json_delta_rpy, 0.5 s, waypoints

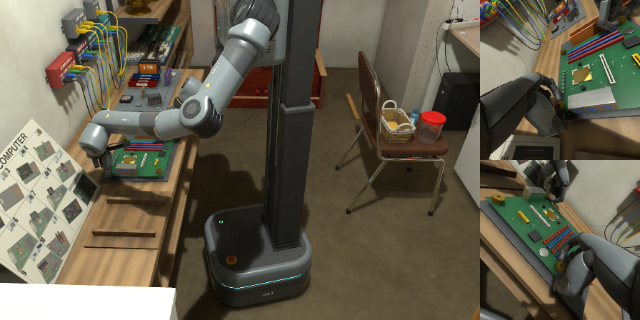R 341 -38 29, 0 -2 -100, 100 -2 0, 7, tips 15 30 108, 25 64 109, 6 44 66, -13 40 59. L 558 106 30, 0 1 -100, -17 99 1, 7, tips 17 -30 107, 26 -64 109, 6 -44 73, -13 -40 65. Base. Camera 366 1248 872, -18 -78 -60, -97 23 0

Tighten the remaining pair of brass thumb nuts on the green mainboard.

{"right": {"position": {"x": 1.4, "y": 1.9, "z": 1.5}, "rotation": {"roll": 0.6, "pitch": 0.0, "yaw": 26.5}, "grip": 0.00, "thumb": {"thumb_x": 3.3, "thumb_y": 7.4, "thumb_z": -2.9}, "index": {"index_x": -1.0, "index_y": -6.7, "index_z": -3.4}, "middle": {"middle_x": 0.0, "middle_y": -0.4, "middle_z": 2.9}, "ring": {"ring_x": 0.1, "ring_y": -0.4, "ring_z": 2.6}}, "left": {"position": {"x": -0.6, "y": 0.8, "z": -0.4}, "rotation": {"roll": -0.7, "pitch": -0.3, "yaw": 25.9}, "grip": 0.00, "thumb": {"thumb_x": 1.9, "thumb_y": -15.8, "thumb_z": -6.6}, "index": {"index_x": -1.1, "index_y": 13.4, "index_z": -6.6}, "middle": {"middle_x": 0.0, "middle_y": -0.1, "middle_z": -5.5}, "ring": {"ring_x": -0.1, "ring_y": -0.1, "ring_z": -5.5}}, "base": {"forward": -0.1, "left": 0.0, "turn_left": 0.0}}
